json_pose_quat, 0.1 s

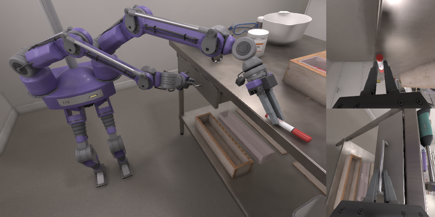R 189 589 43, -50 71 -50, 0 57 82, 12. L 682 640 166, 68 14 -72, -21 98 0, 15. Camera 986 192 583, -75 21 -63, 33 94 -8
{"right": {"position": [0.189, 0.589, 0.043], "rotation": [0.230, 0.121, -0.856, -0.447], "gripper": 0.012}, "left": {"position": [0.682, 0.640, 0.166], "rotation": [0.374, -0.095, 0.922, 0.039], "gripper": 0.015}}

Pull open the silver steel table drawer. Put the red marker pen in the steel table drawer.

{"right": {"position": [0.190, 0.552, 0.044], "rotation": [0.231, 0.121, -0.857, -0.445], "gripper": 0.000}, "left": {"position": [0.655, 0.637, 0.187], "rotation": [0.374, -0.092, 0.922, 0.037], "gripper": 0.000}}
